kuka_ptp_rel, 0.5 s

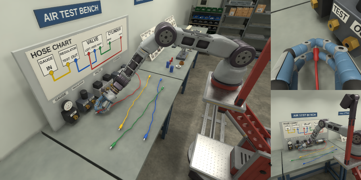R joints -25 71 76 -68 -34 129, 861 459 886, 34 73 -59, 90 -43 -1, 0, tips 18 -5 145, 18 5 145, -18 13 145, -18 -12 146. Torso joints 555. Camera 334 946 1556, 37 -71 -60, -88 -47 0

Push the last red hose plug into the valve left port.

PTP_REL {A1 -2.50, A2 -10.12, A3 12.62, A4 21.57, A5 8.22, A6 -10.00}
